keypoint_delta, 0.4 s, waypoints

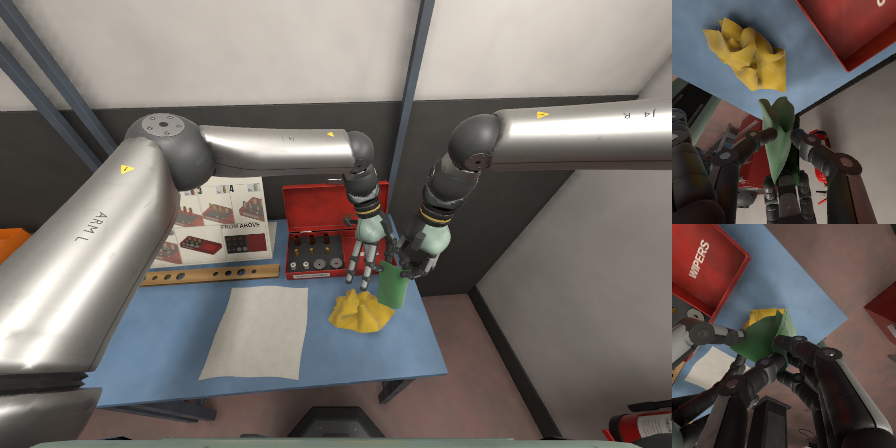R 174 449 299, -11 99 -13, 76 0 -65, 0, tips 0 -8 146, 23 -1 145, 0 9 149, -23 -4 144. L 123 485 339, 31 89 -34, 73 0 68, 14, tips 0 17 145, 23 -102 129, 0 -15 146, -23 -98 133. Base. Head 0 45. Camera 669, 0 71 70, 100 0 0

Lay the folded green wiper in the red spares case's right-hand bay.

R500500500t500511495i500500500m500489496r500500500 L500500500491500492509500509t500492500i500500500m500506500r500496496 B500500500
